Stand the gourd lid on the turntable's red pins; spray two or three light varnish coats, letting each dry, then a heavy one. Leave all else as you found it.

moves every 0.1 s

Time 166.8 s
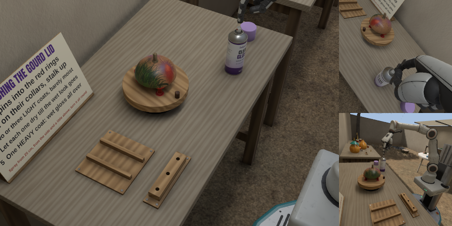C548 R579719559526597495405526518000t546611634i541656673m508557591r486553584l469553577e624658463

hold
hold
hold
hold
hold
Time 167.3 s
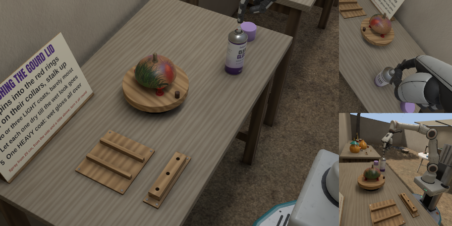C548 R579719559526597495405526518000t546611634i541656673m508557591r486553584l469553577e624658463

hold
hold
hold
hold
hold
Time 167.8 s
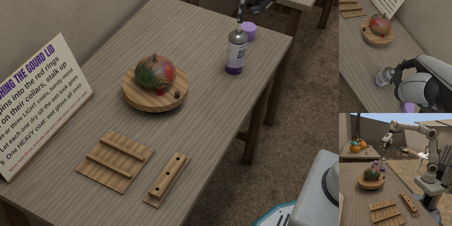C548 R579719559526597495405526518000t546611634i541656673m508557591r486553584l469553577e624658463

hold
hold
hold
hold
hold
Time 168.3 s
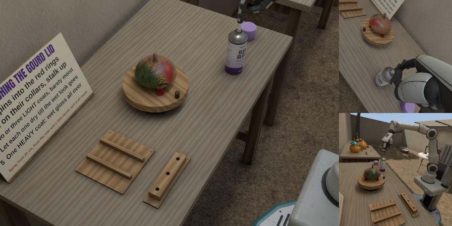C548 R579719559526597495405526518000t546611634i541656673m508557591r486553584l469553577e624658463

hold
hold
hold
hold
hold
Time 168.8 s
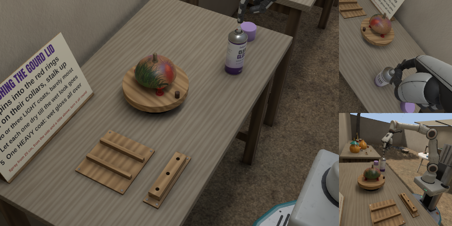C548 R579719559526597495405526518000t546611634i541656673m508557591r486553584l469553577e624658463

hold
hold
hold
hold
hold
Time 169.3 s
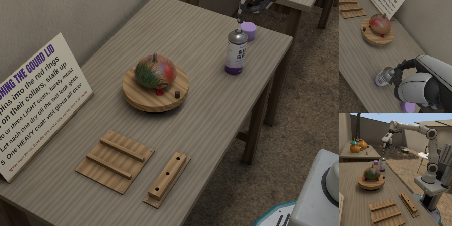C548 R579719559526597495405526518000t546611634i541656673m508557591r486553584l469553577e624658463

hold
hold
hold
hold
hold
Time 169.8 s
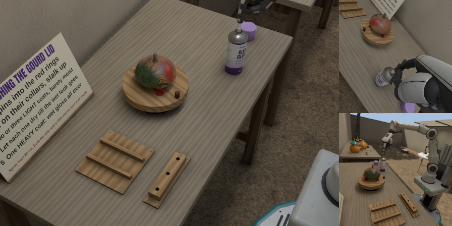C548 R579719559526597495405526518000t546611634i541656673m508557591r486553584l469553577e624658463

hold
hold
hold
hold
hold
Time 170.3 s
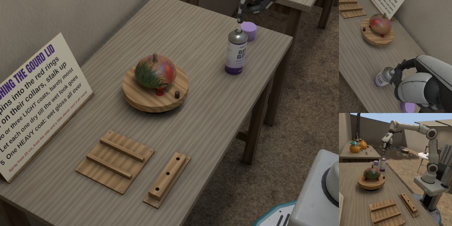C548 R579719559526597495405526518000t546611634i541656673m508557591r486553584l469553577e624658463

hold
hold
hold
hold
hold
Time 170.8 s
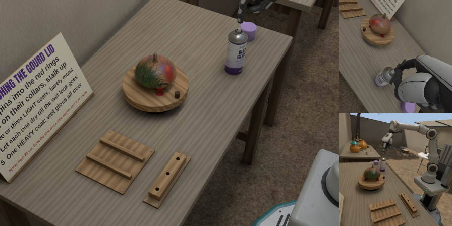C548 R579719559526597495405526518000t546611634i541656673m508557591r486553584l469553577e624658463

hold
hold
hold
hold
hold
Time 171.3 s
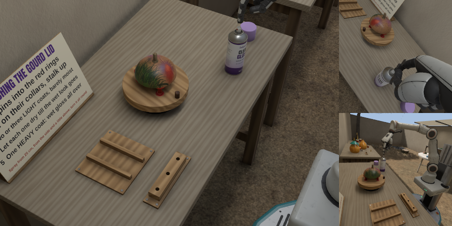C548 R579719559526597495405526518000t546611634i541656673m508557591r486553584l469553577e624658463

hold
hold
hold
hold
hold
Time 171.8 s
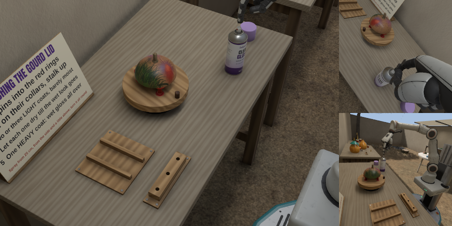C548 R579719559526597495405526518000t546611634i541656673m508557591r486553584l469553577e624658463

hold
hold
hold
hold
hold
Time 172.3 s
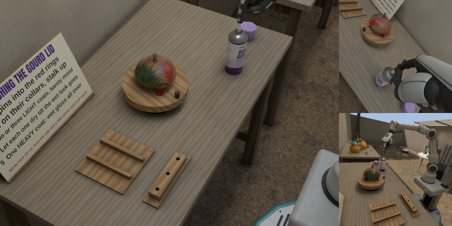C548 R579719559526597495405526518000t546611634i541656673m508557591r486553584l469553577e624658463

hold
hold
hold
hold
hold
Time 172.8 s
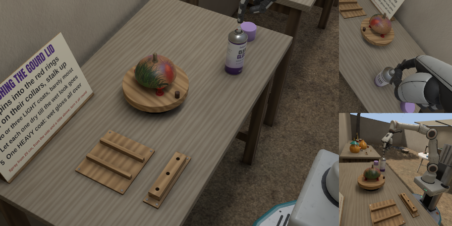C548 R579719559526597495405526518000t546611634i541656673m508557591r486553584l469553577e624658463

hold
hold
hold
hold
hold
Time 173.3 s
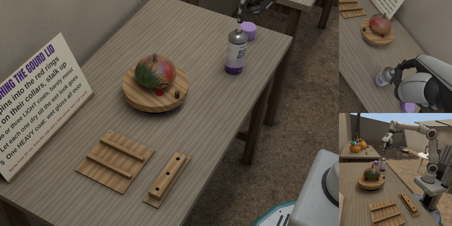C548 R579719559526597495405526518000t546611634i541656673m508557591r486553584l469553577e624658463

hold
hold
hold
hold
hold
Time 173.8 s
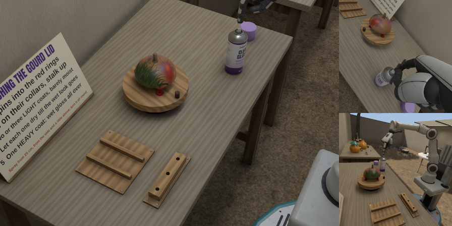C548 R579719559526597495405526518000t546611634i541656673m508557591r486553584l469553577e624658463

hold
hold
hold
hold
hold
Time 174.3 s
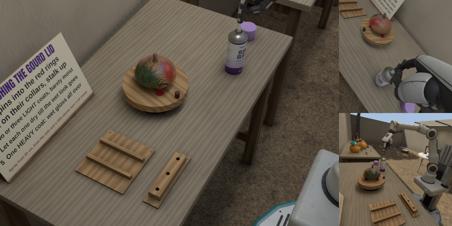C548 R579719559526597495405526518000t546611634i541656673m508557591r486553584l469553577e624658463

hold
hold
hold
hold
hold
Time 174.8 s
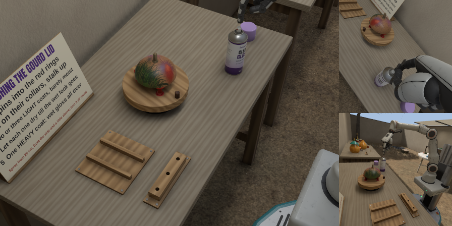C548 R579719559526597495405526518000t546611634i541656673m508557591r486553584l469553577e624658463

hold
hold
hold
hold
hold
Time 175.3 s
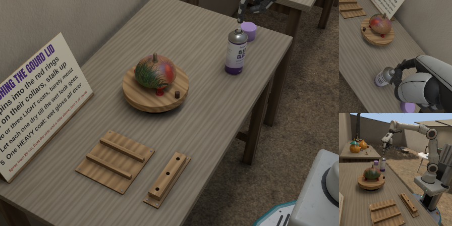C548 R579719559526597495405526518000t546611634i541656673m508557591r486553584l469553577e624658463

hold
hold
hold
hold
hold
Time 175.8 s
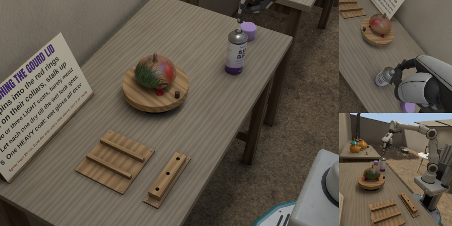C548 R579719559526597495405526518000t546611634i541656673m508557591r486553584l469553577e624658463

hold
hold
hold
hold
hold
